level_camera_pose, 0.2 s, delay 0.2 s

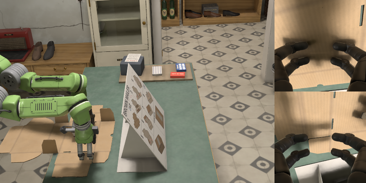R -251 900 1162, -1 97 25, 3 -25 97, 45, tips 19 -31 131, 18 30 131, -18 30 130, -18 -31 130. L -297 948 1351, 1 100 -1, 28 1 96, 46, tips 18 31 131, 18 -31 131, -18 -31 131, -18 31 131. Base. Camera 949, -3 49 87, 100 6 0
R437725541499597525503475597045t500500500i500500500m500500500r500500500 L426737588501600499528501596046t500500500i500500500m500500500r500500500 B500500500

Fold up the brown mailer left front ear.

R447733539501598521503479598046t500500501 L425741588499600498527502596054t500503503i500495503r500507503
